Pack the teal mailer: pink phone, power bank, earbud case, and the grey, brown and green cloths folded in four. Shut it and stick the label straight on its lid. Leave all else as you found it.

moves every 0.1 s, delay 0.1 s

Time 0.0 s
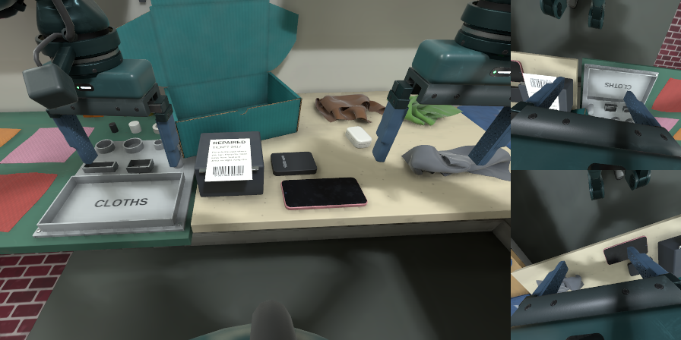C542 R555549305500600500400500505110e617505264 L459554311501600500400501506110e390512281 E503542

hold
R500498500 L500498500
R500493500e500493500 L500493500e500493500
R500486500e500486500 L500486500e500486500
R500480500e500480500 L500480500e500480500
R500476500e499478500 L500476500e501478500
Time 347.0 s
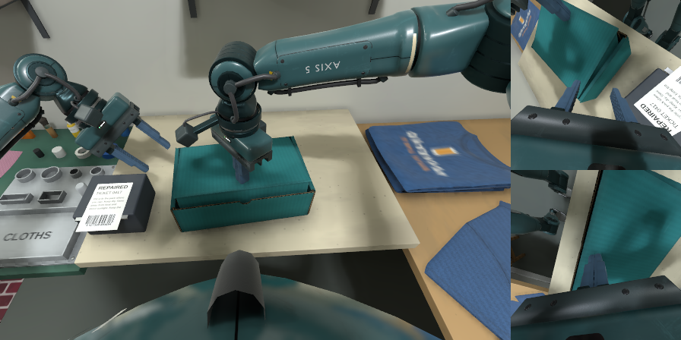C548 R495594323500600500436500577000e567521309 L449587336561579499431553451056e386565270 E497548

R500507499 L489486499
R500504500 L494492499
R500502500
hold
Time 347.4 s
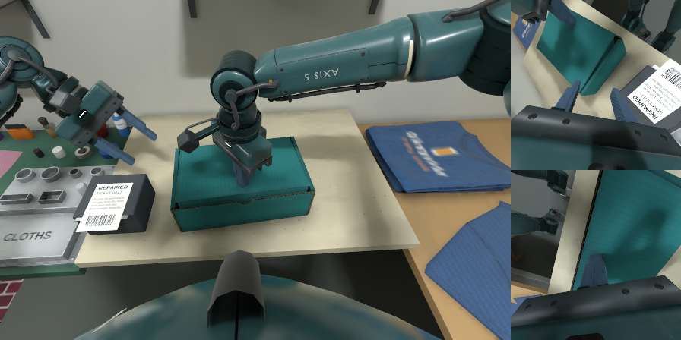C548 R495595322500600500436500577000e566521309 L446583335561579499431553451056e385563269 E497548

hold
R500502500
R500503500
R500504500
R500504500
R500505500
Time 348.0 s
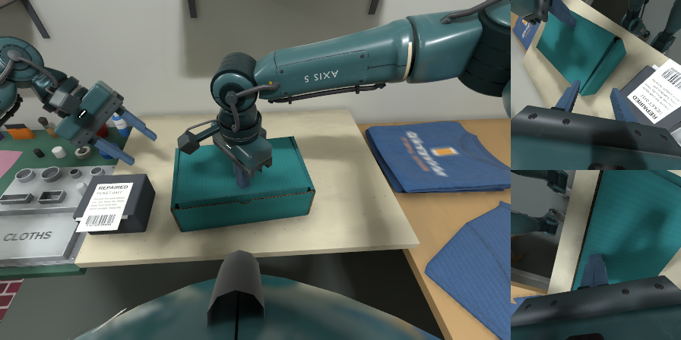C548 R495596322500600500436500577000e566522309 L446583335561579499431553451056e385563269 E497548

R500505501
R500504501
R500504501
R500504501
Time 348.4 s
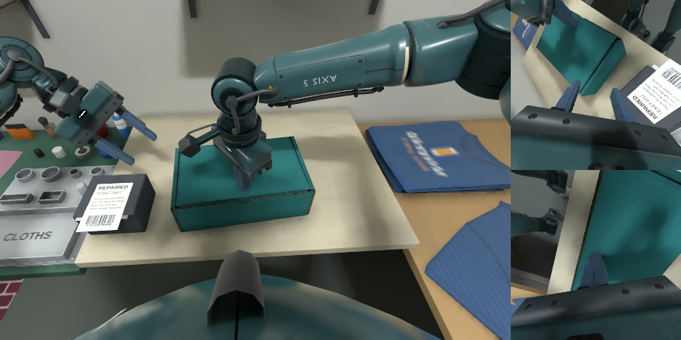C548 R495598322500600500436500577000e566523309 L446583335561579499431553451056e385563269 E497548

R500505501
R500504500
R500504500
R500504500
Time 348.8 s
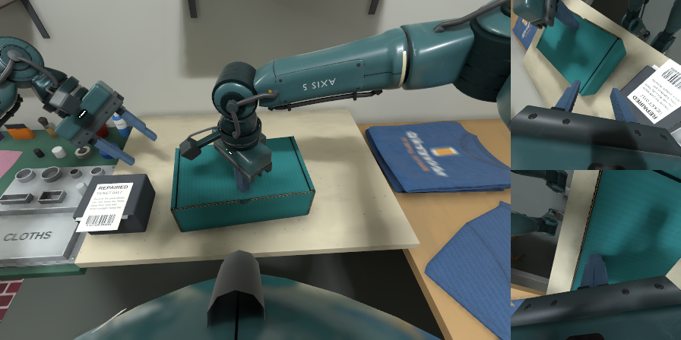C548 R495599322500600500436500577000e566524309 L446583335561579499431553451056e385563269 E497548

R500505500
R500504500
hold
hold
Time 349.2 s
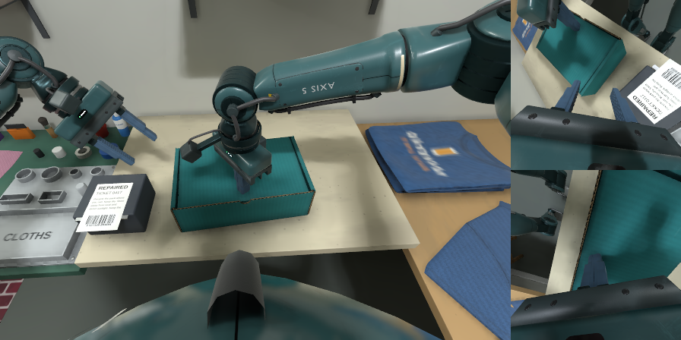C548 R495600322500600500436500577000e566524309 L446583335561579499431553451056e385563269 E497548

R500499500
R500496500
R500491500
R501487500
R503486502
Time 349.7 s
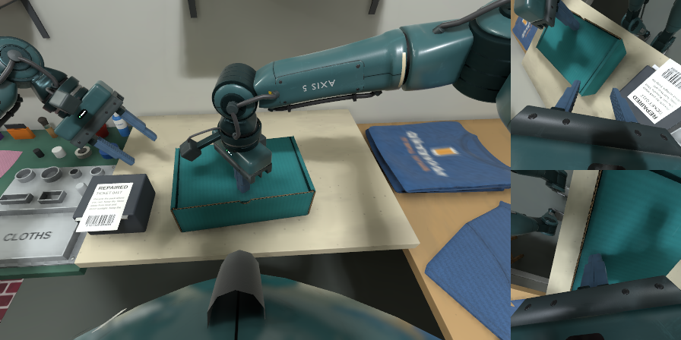C548 R495598322500600500436500577000e566523309 L446583335561579499431553451056e385563269 E497548

R506488504
R512489507
R518490510
R523490513
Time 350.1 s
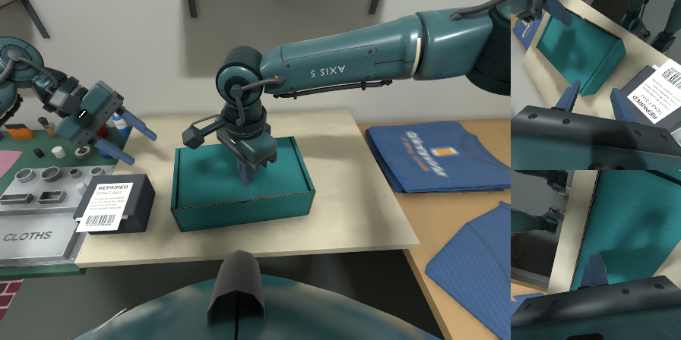C548 R499593324500600500436500577000e571520308 L446583335561579499431553451056e385563269 E497548

R528491516
R530492518
R531492518
R532492518e522495492
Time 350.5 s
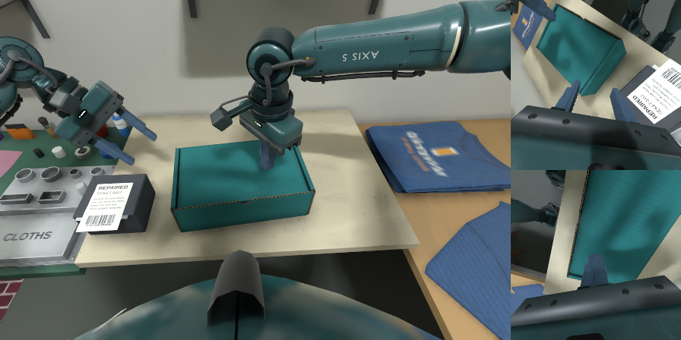C548 R510589331500600500436500577000e581520306 L446583335561579499431553451056e385563269 E497548

R532492518
R532492519
R531492518
R525493515
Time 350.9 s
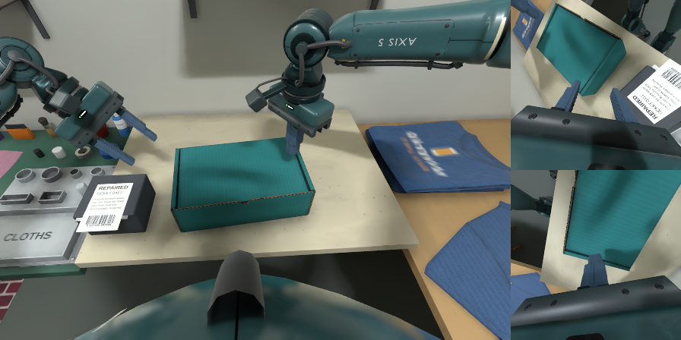C548 R524586339500600500436500577000e589519302 L446583335561579499431553451056e385563269 E497548

R518496510
R510498505
hold
hold
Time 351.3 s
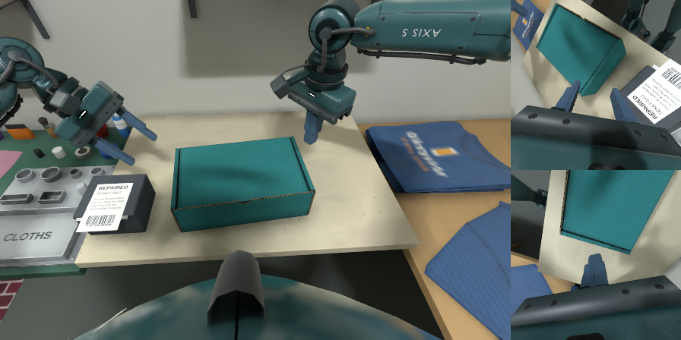C548 R530585342500600500436500577000e592519301 L446583335561579499431553451056e385563269 E497548

R499500500
hold
hold
B496500500
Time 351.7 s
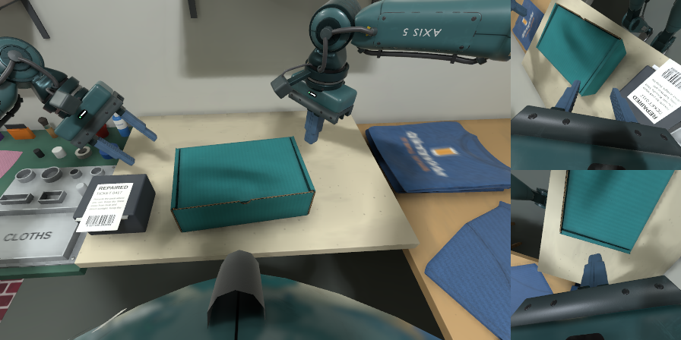C548 R530584343500600500436500577000e592519301 L446583335561579499431553451056e385563269 E497548

B484500500
B468500500
B454500500
B448500500
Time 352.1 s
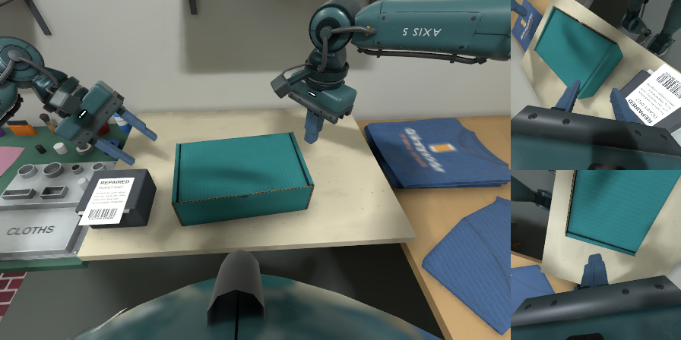C548 R530585342500600500436500577000e592519298 L446584335561579499431553451056e385563266 E497548

B451500500
B462500500
B478500500
hold
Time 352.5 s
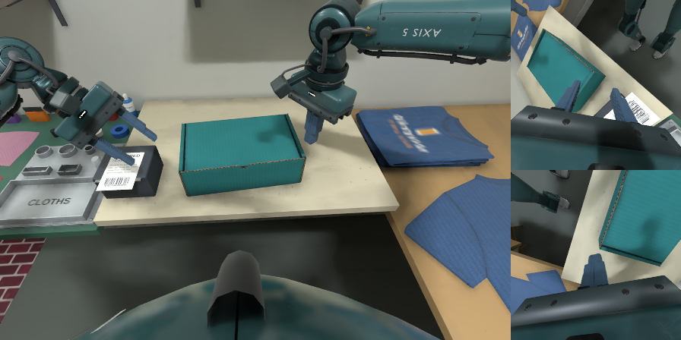C548 R530584343500600500436500577000e592519302 L446583335561579499431553452056e385563270 E497548

hold
hold
L500500500
hold
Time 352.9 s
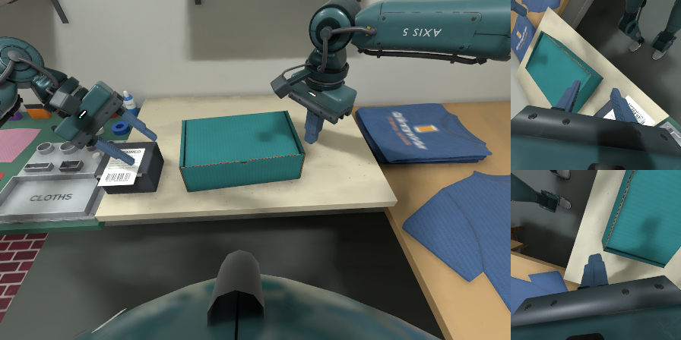C548 R530585342500600500436500577000e592519301 L446584335561579499431553451056e385563269 E497548

R500500500
hold
hold
hold
L500500499499497499476
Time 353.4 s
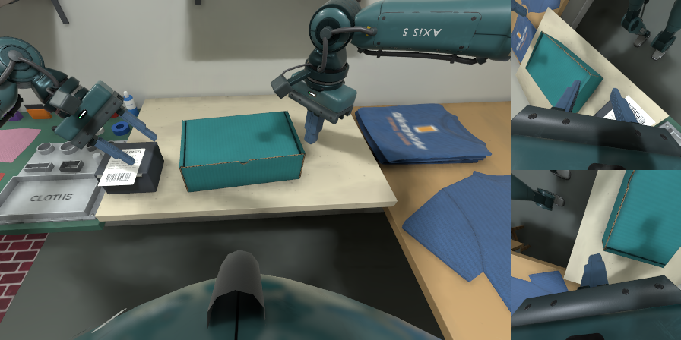C548 R530584343500600500436500577000e592519301 L446583335561579499431553451056e385563269 E497548

L499500498497493497500
L498500497495489495500
L498500496495487493500
L498501496494486493500
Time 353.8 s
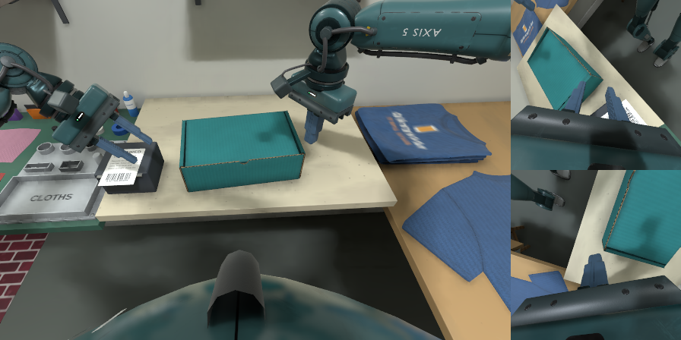C548 R530585343500600500436500577000e592519301 L445583334566575503442554439032e383564265 E497548

L498500496494485493500
L498500496494485493500
L497500496494485493500
L497500496493485493500
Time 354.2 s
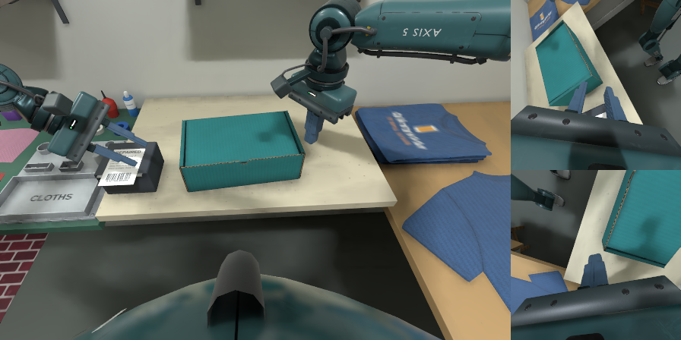C548 R530585343500600500436500577000e592519301 L444584332572569512462553424032e379565258 E497548

L498501496493485493500
L498501496494485493500
L497501497494485493500
L497500497494485493500
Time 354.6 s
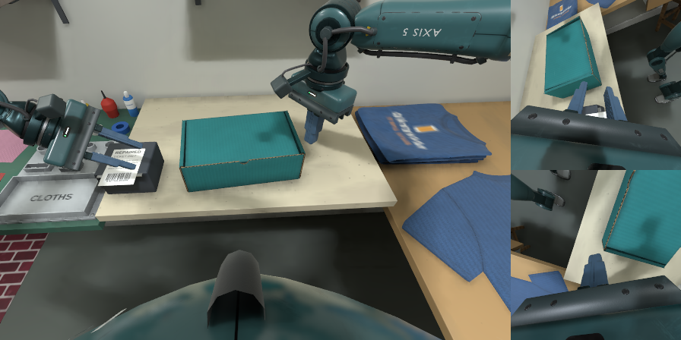C548 R530585343500600500436500577000e592519301 L443584331575563522485548413032e375564250 E497548

L497500496494485493500
L496501496494485493500
L496501496493485493500
L497501497493486493500
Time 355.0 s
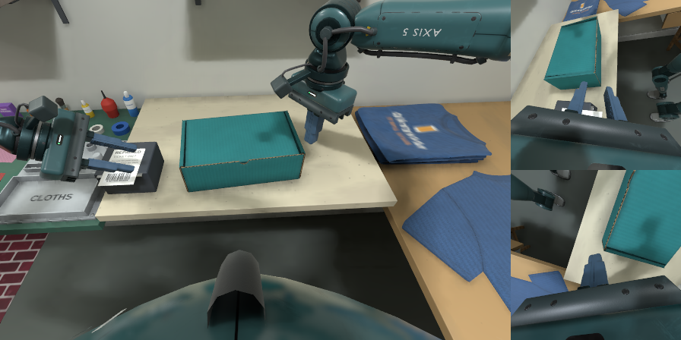C548 R530585343500600500436500577000e592519301 L442584329575558532509540409032e372561242 E497548

L497500497494485493500
L496501496494485493500
L496501496494485493500
L496501497494485493500
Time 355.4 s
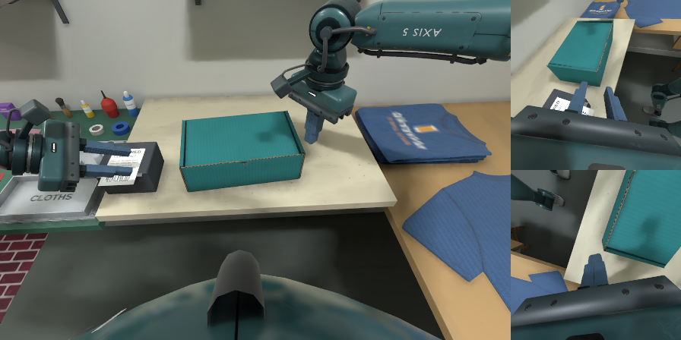C548 R530584343500600500436500577000e592519301 L440584328572554543532529410032e369555235 E497548

L496501497494485493500
L496501496494485493500
L495501496494485493500
L495501496494485493500
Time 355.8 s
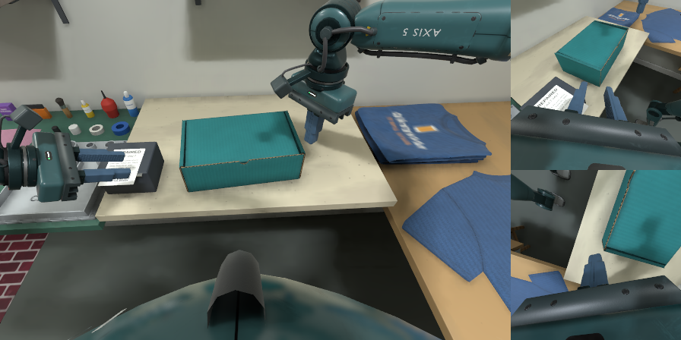C548 R530585343500600500436500577000e592519301 L438585326567551554554517417032e367547230 E497548

L495501497493486493500
L496502497493486492500
L496502497494487491500
L496503497495488490500
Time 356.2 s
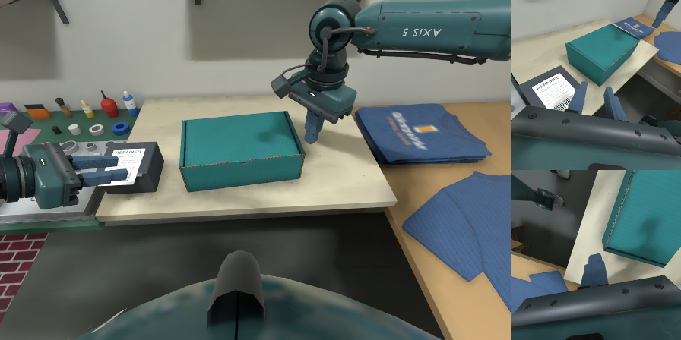C548 R530585343500600500436500577000e592519301 L436585325561549562570502429032e366539228 E497548

L496503497495489489500
L497503498496491489500
L498503498497493488500
L498502499498494489500
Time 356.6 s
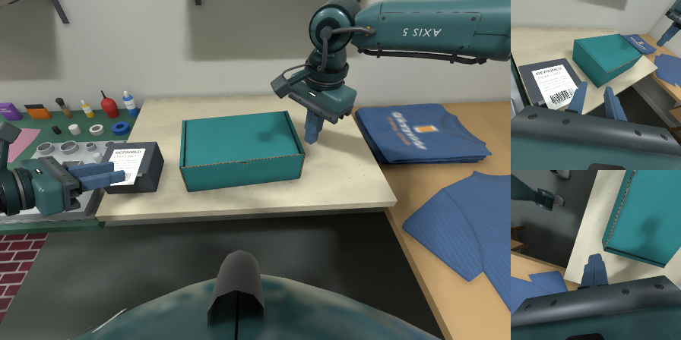C548 R530585343500600500436500577000e592519301 L435587324560543568578486439032e366536227 E497548

L498501500499495491500
L498501500499496493500
L498501499499497493500
L498502499499497493500
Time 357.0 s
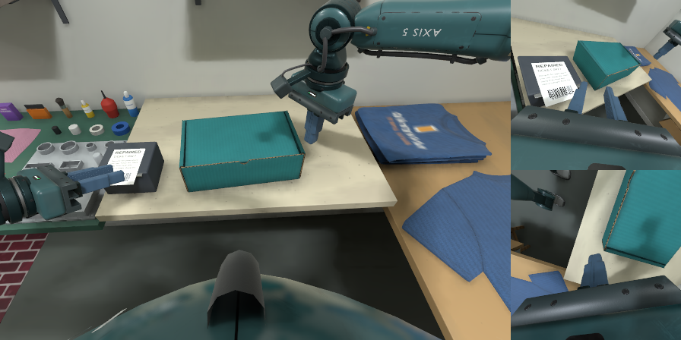C548 R530585343500600500436500577000e592519301 L434587324560538570580476445032e366535226 E497548

L498502499500496492500
L498502499499495491500
L498502500499494490500
L497502500498494489500
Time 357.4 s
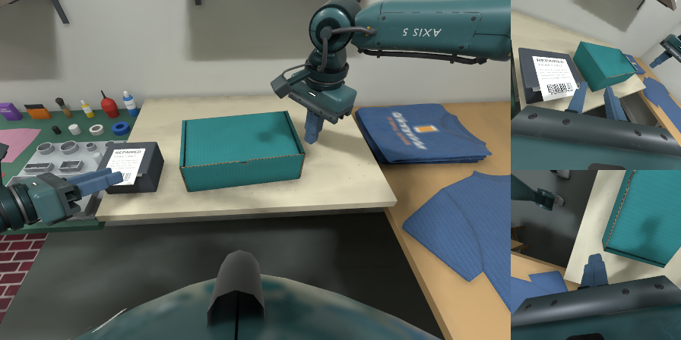C548 R530585343500600500436500577000e592519301 L434588323560533573580467450032e366536226 E497548

L496503500498493487500
L495504499497492486500
L495505499497492485500
L496504499497492484500
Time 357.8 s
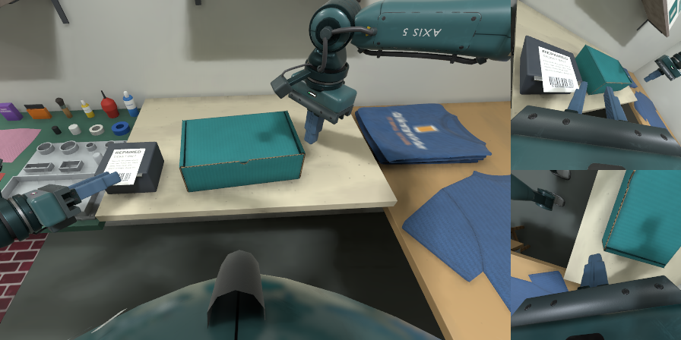C548 R530585343500600500436500577000e592519301 L432590323558525578577450459032e366537226 E497548

L495504499497492484500
L495505499497491485500
L495505499497491485500
L496505499497492485500
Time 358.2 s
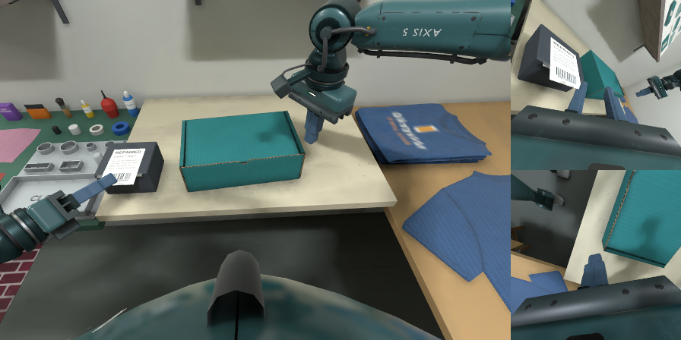C548 R530585343500600500436500577000e592519301 L430592322552515584566430472032e366539226 E497548

L495505499497492484500
L495505499497492484500
L495505499497492485500
L495505499498492485500
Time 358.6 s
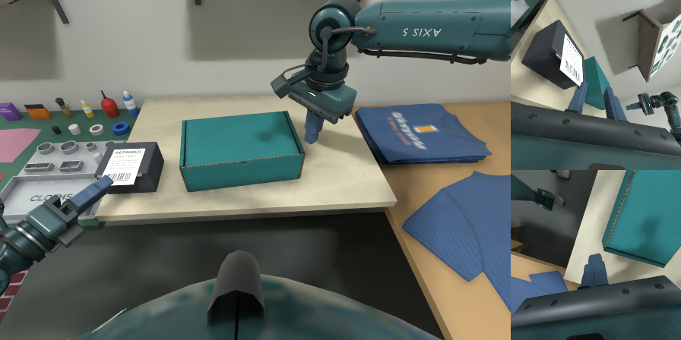C548 R530585343500600500436500577000e592519301 L428594322545509589553418481032e366541227 E497548

L495505498498492484500
L495505498497492484500
L494505499497492485500
L495506499497492485500
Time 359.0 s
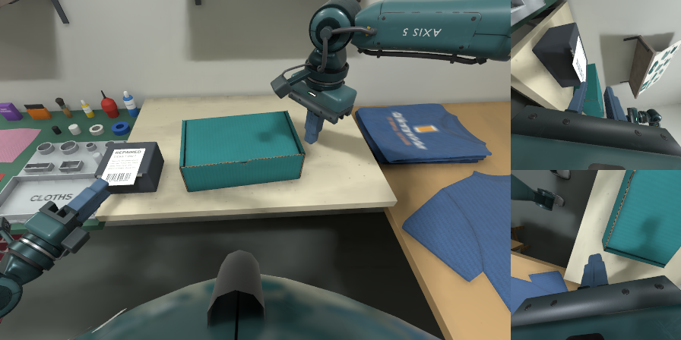C548 R530585343500600500436500577000e592519301 L426596321535503594533406490032e367546229 E497548

L495507499497492485500
L496509500497492484500
L498512502497492484500e503514509
L499513503497493486500
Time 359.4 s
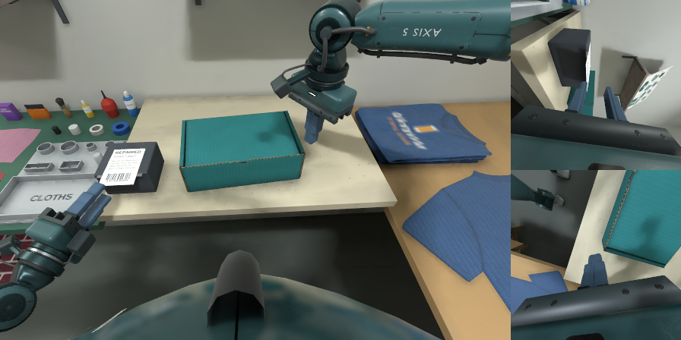C548 R530584343500600500436500577000e592519301 L424600321524500597511401497032e368551231 E497548

L500511503498494489500
L500509502499496493500
L500504501
hold
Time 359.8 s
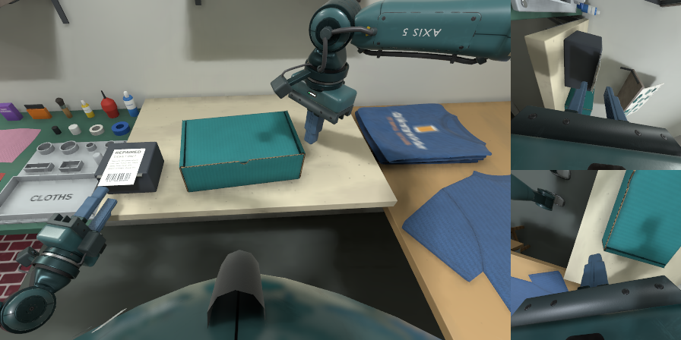C548 R530585343500600500436500577000e592519301 L424604322518499598500400499032e369555233 E497548

L500500500499500500500
hold
L500500500
L500500501500500500488
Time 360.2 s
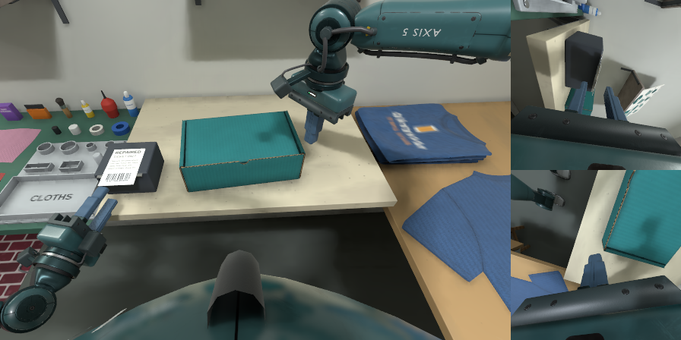C548 R530585343500600500436500577000e592519301 L424604322518500598500400500032e369555233 E497548

L501500504
L501500509
L502500513
L502500516
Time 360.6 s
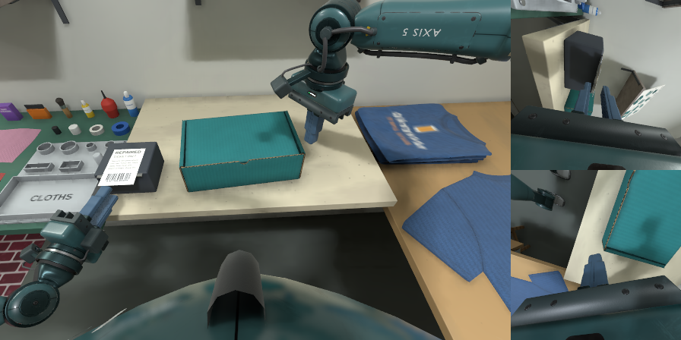C548 R530585343500600500436500577000e592519301 L424604325518500598500400500020e369556234 E497548

L502500517
L501500515
L502500511
L501500507
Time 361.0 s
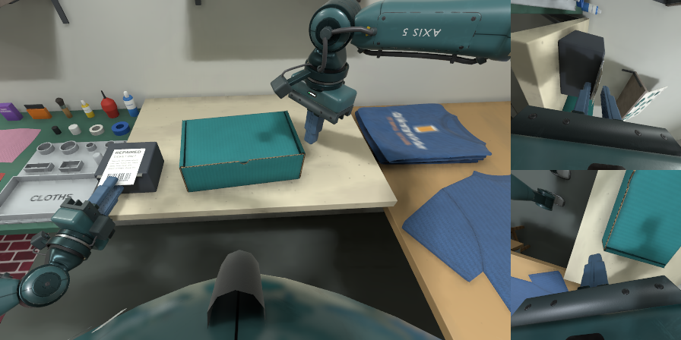C548 R530585343500600500436500577000e592519301 L425604332518500598500400500020e371559237 E497548

hold
L500500501
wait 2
L500500500500500500480
hold
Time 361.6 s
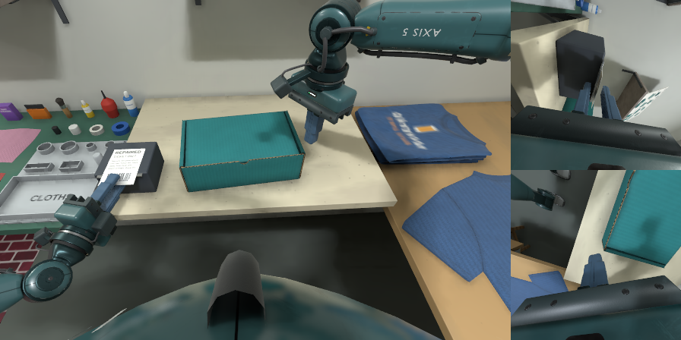C548 R530585343500600500436500577000e592519301 L425604332518500598500400500020e371559237 E497548

hold
hold
hold
hold
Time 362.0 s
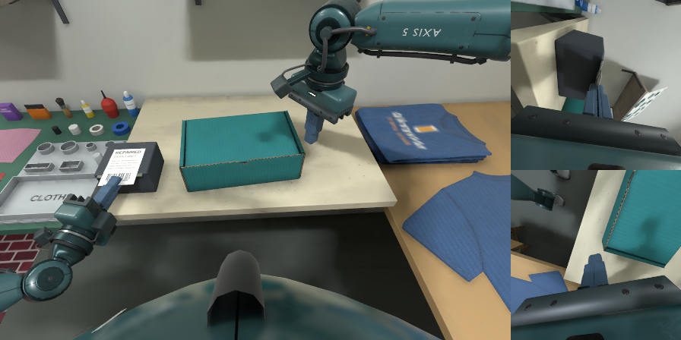C548 R530585343500600500436500577000e592519301 L425603333518500598500400500000e371559237 E497548

L500501500500500500500
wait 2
L500500500499500500500
L500499500497500500500
L500498500496500499500
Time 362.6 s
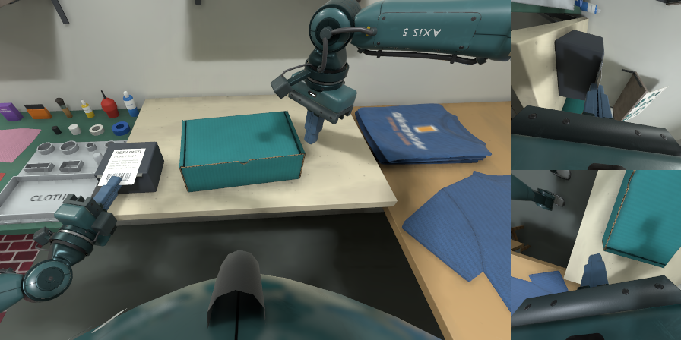C548 R530585343500600500436500577000e592519301 L425603333518500598500400500000e371559237 E497548

L500496500495500499500
L500495500495500500500
L500494501495500500500
L500495501495500499500
